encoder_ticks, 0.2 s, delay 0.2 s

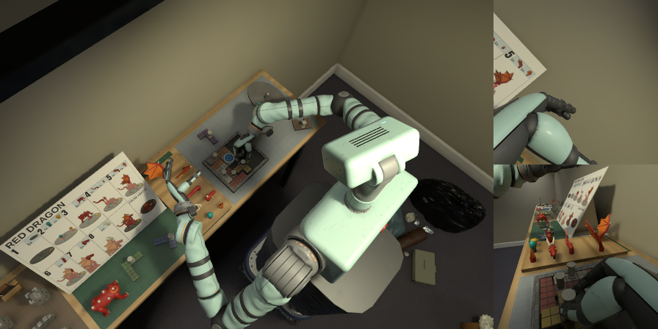R joints 51 40 -58 88 122 -56 9, 424 -12 52, -56 43 -71, 61 79 0, 3, tips 13 28 105, 13 51 106, 5 37 56. L joints 5 39 0 125 67 -25 86, 479 207 266, 37 -92 12, -93 -36 2, 81, tips 13 10 103, 18 -89 104, 3 -89 105. Torso joints 255. Base. Camera 88 426 1265, 24 -33 -91, -72 -69 6
2627,2506,1391,3053,3440,1406,2152,3,13,28,105,13,51,106,5,37,56,2105,2488,2046,3474,2808,1765,3027,81,13,10,103,18,-89,104,3,-89,105,255,0,0,2048

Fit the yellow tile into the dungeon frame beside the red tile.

2622,2500,1390,3044,3438,1407,2142,0,14,33,103,13,46,104,5,37,56,2105,2488,2046,3474,2809,1765,3027,81,13,10,103,18,-89,104,3,-89,105,255,0,0,2048
